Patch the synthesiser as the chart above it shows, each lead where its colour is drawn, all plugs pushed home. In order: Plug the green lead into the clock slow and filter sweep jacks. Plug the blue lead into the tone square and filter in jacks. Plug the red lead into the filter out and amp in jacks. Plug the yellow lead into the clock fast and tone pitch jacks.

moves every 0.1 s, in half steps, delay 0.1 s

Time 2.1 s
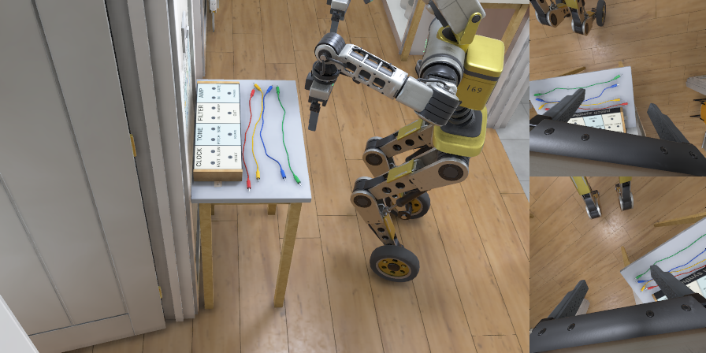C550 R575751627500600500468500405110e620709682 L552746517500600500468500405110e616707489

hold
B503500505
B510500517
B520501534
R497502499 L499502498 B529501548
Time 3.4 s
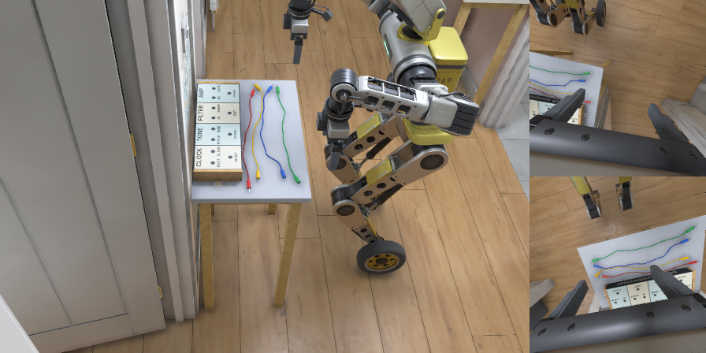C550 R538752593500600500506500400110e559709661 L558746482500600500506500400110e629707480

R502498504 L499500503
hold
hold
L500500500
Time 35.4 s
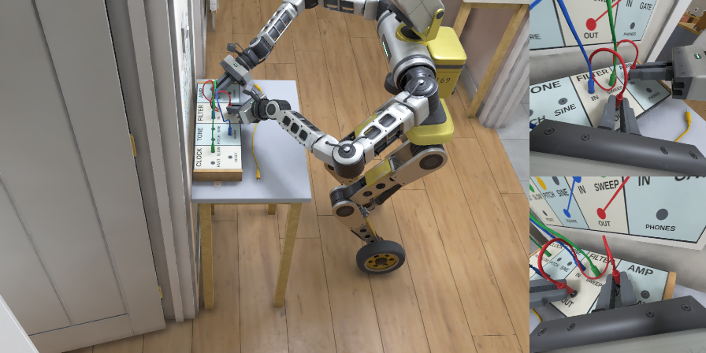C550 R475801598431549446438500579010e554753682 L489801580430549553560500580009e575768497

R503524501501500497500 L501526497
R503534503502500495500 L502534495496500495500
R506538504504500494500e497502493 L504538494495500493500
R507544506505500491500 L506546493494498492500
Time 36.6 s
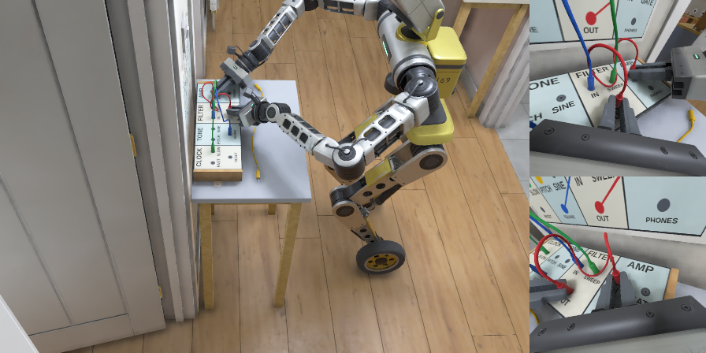C550 R475804598432549446438500578010e554755682 L489804580430548552560500580009e576770497

hold
hold
R502498499500500500510 L499498498500500500511
L502498499
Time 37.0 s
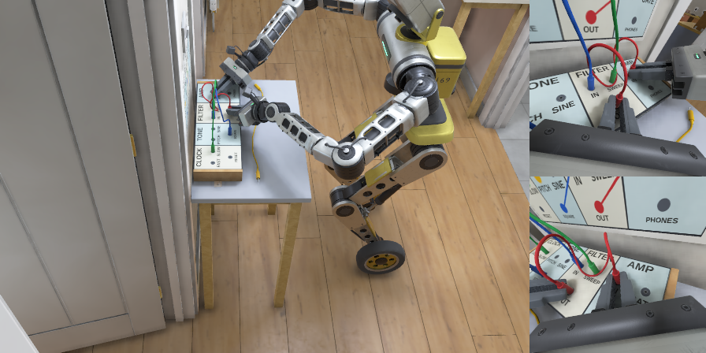C550 R475804598432549446438500579016e554755682 L489804580431549553560499580019e576769497

R509498505 L507496495e503492492
R517494515 L517494489e510490483
R539482532504498498500 L536482472
R557470544510494498500 L556474458495502498500
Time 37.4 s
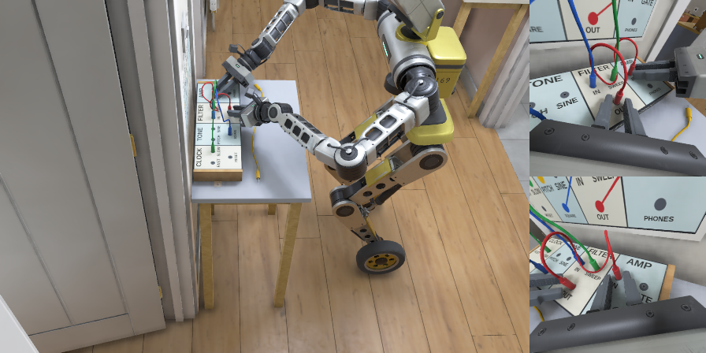C550 R479802601432550446438500578020e557753687 L494802576431549553560499580020e579768493

R557470544526482496500 L559466448481510490500
R547474537540472492500e513382510 L551466445466516481500
R538476534548468491500e510382487 L540474438459518478500
R535484533553466491500e509418485 L530486436455522475500
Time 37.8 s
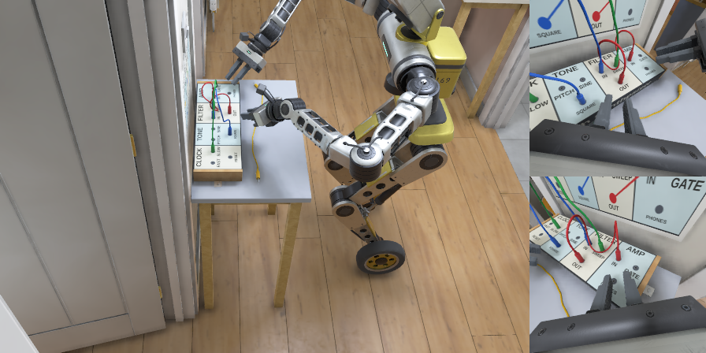C550 R490796610444567451425483564020e560732691 L505795564442567546568509573020e584754484

R536490529552464490500e505452487 L521494435454524473500
R536496524552464490500e500470485 L514498438453522474500
R532496521553464491500e496470476 L513500441453522476500
R531500522552464490500 L511500442455522475500
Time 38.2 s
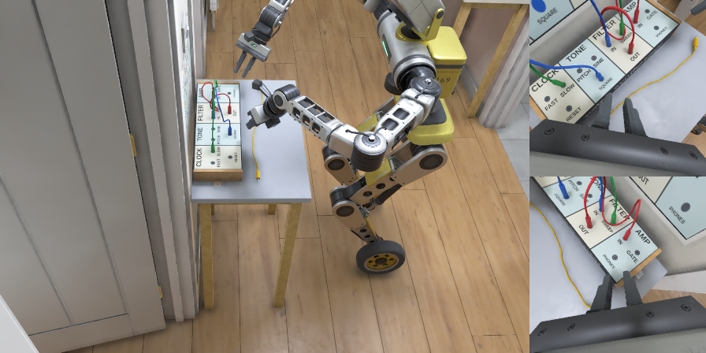C550 R498794616460586469410470531020e561724688 L509794550463589527581517555020e582745486

R531500522552466490500 L511500442453522476500
R531500522551466492500 L509500442453522476500
R531502522551466492500 L511500442453520476500
R532504519550466490500 L511500442453520476500
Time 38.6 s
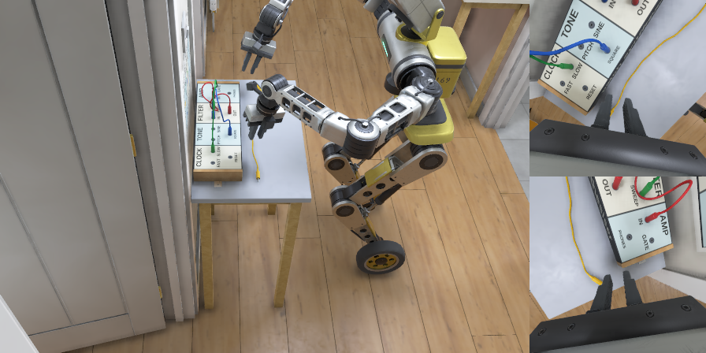C550 R505794621471596496405471494020e559718680 L512794537484599498592516535020e576739492

R532508519550466490500 L510504440453520476500
R529516518553466491500 L510510440453520476500
R525530514553466491500 L508530445456520477500
R520542511548468491500e478522442 L507550454459520478500
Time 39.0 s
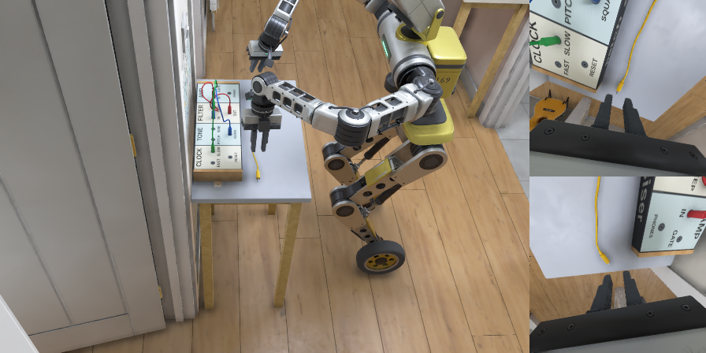C550 R511798625474593527409487460020e557716667 L514797524499594465599507515020e571737499

R511554506538474493500e476542456 L504564472470516484500
R505562502524482495500e475554471 L501564491482508492500
R502548499512492497500e483544485 L499548498492502497500
R500528500 L500528500
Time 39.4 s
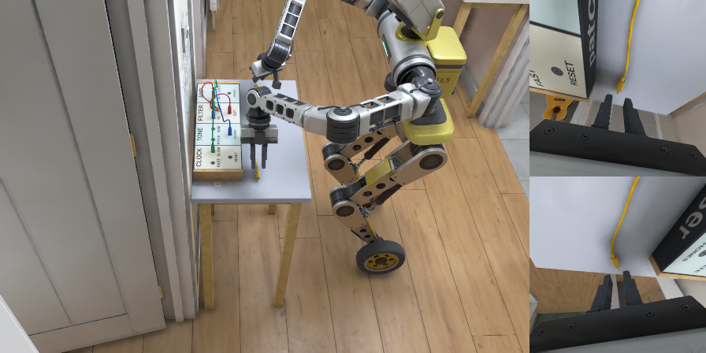C550 R513810626473587542416500446020e552726660 L514810520504587450600500507020e566743504

R500512500 L501512502500500500500
hold
L500500500
hold
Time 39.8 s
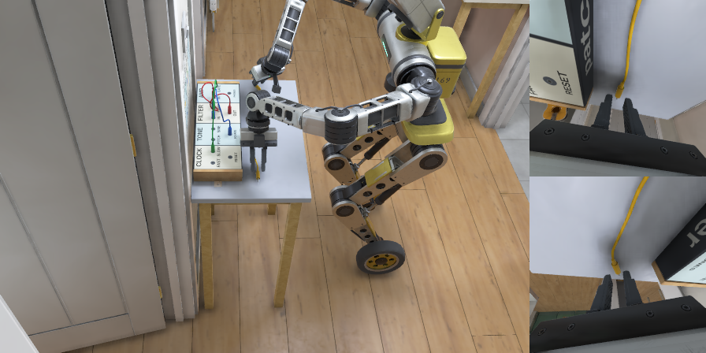C550 R513811626473587542416500446020e551727660 L514811521504587450600500507020e566744504

R500502500 L500500500
R501510502500502500500 L502510499
R500520504 L502520499500498500500
R499524503500502500500 L501524497
